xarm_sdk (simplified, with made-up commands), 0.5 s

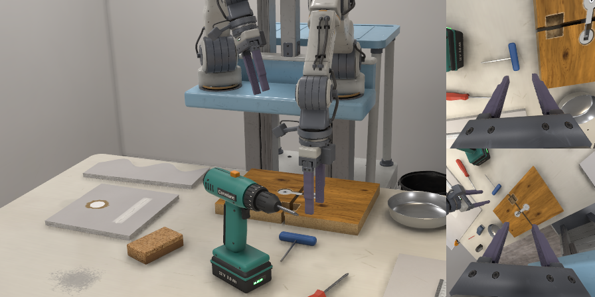R 580 64 283, 20 33 -92, -68 -64 -37, 50. L 790 264 96, -1 0 -100, -100 8 1, 50. Camera 1993 623 679, -85 -40 -34, -41 91 -5
right.set_servo_cartesian([580.1, 63.9, 282.8, -158.1, 5.6, -44.5])
right.set_gripper_position(531)
left.set_servo_cartesian([789.8, 263.7, 95.6, 179.4, 0.0, -94.6])
left.set_gripper_position(531)

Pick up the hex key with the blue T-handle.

right.set_servo_cartesian([575.9, 74.7, 289.3, -154.9, 0.2, -30.2])
left.set_servo_cartesian([806.1, 258.7, 70.7, 180.1, 0.0, -90.6])
